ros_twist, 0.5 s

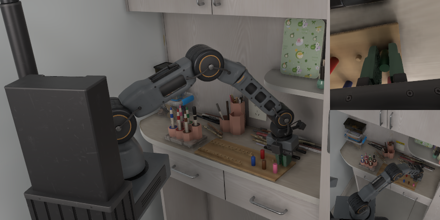R 421 -435 27, 13 -5 -99, -39 -92 0, 15. Base. Camera -865 -592 776, 84 39 -38, 37 -92 -11

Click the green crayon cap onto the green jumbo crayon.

twist: {linear: {x: -0.012, y: 0.087, z: 0.151}, angular: {x: 0.00, y: 0.00, z: 0.00}}
gripper: {position: 0.000}
cmd_vel: {linear: {x: 0.000, y: 0.000}, angular: {z: 0.000}}
